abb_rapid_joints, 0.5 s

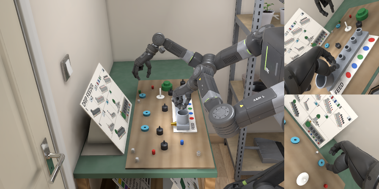R joints 52 23 2 71 32 -88 -24, 622 -363 146, 0 0 -100, 95 30 0, 37, tips 15 21 124, 24 73 126, 7 73 125, -10 40 66, -21 39 60. L joints 67 6 -80 98 34 -81 60, 433 -126 89, 0 0 -100, -89 46 0, 5, tips 16 -35 124, 24 -52 125, 6 -57 125, -10 -43 56, -22 -42 51. Torso joints 298. Base. Camera 565 1095 843, 4 -87 -49, -100 -1 -7
T_ROB_R: MoveAbsJ [51.9,23.2,1.6,70.6,32.3,-88.2,-23.6], vmax, fine, tool0;
T_ROB_R: g_MoveTo 37.0;
T_ROB_R: Set_thumb [15.1,20.8,124.2];
T_ROB_R: Set_index [23.6,72.6,125.6];
T_ROB_R: Set_middle [6.7,73.0,125.3];
T_ROB_R: Set_ring [-9.7,40.2,66.3];
T_ROB_R: Set_little [-21.4,39.1,60.0];
T_ROB_L: MoveAbsJ [66.8,5.7,-80.2,98.5,33.6,-81.2,60.5], vmax, fine, tool0;
T_ROB_L: g_MoveTo 4.8;
T_ROB_L: Set_thumb [15.5,-34.6,123.7];
T_ROB_L: Set_index [23.7,-52.2,125.0];
T_ROB_L: Set_middle [6.1,-56.8,124.9];
T_ROB_L: Set_ring [-9.8,-43.3,55.6];
T_ROB_L: Set_little [-22.2,-42.2,50.9];
Set_torso [298.4];
Set_base [0.0,0.0,0.0];

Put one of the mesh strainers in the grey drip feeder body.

T_ROB_R: g_MoveTo 37.4;
T_ROB_R: Set_thumb [15.3,20.4,124.2];
T_ROB_R: Set_index [23.7,72.2,125.5];
T_ROB_R: Set_middle [6.3,72.6,125.3];
T_ROB_R: Set_ring [-10.2,40.2,66.3];
T_ROB_R: Set_little [-21.1,39.5,59.8];
T_ROB_L: MoveAbsJ [67.3,6.0,-81.2,98.3,33.9,-80.3,61.2], vmax, fine, tool0;
T_ROB_L: g_MoveTo 0.0;
T_ROB_L: Set_thumb [16.3,-45.8,119.9];
T_ROB_L: Set_index [22.3,-47.0,123.0];
T_ROB_L: Set_middle [5.8,-49.8,121.8];
T_ROB_L: Set_ring [-9.9,-43.5,55.5];
T_ROB_L: Set_little [-21.9,-42.2,50.9];
Set_base [0.0,0.2,0.0];
